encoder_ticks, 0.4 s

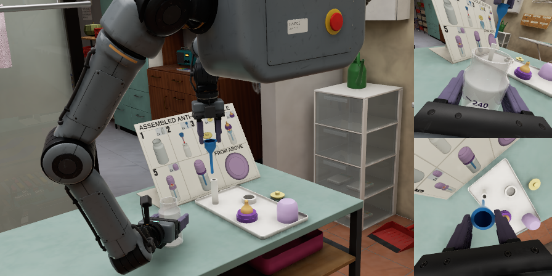R joints 78 30 -99 92 -75 -11 -2, 474 -147 230, 0 0 -100, -44 -90 0, 44. L joints 29 30 -119 64 59 18 -119, 366 70 67, 57 -81 -14, -82 -58 0, 65. Torso joints 656. Base. Camera -696 661 654, 79 -54 -28, -58 -81 -6
2940,2386,919,3097,1191,1925,2028,44,2378,2389,692,2776,2719,2249,695,65,656,0,0,2048

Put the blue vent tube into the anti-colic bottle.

3042,2262,815,3172,1234,1990,2226,40,2378,2388,692,2775,2719,2250,696,55,656,0,0,2048
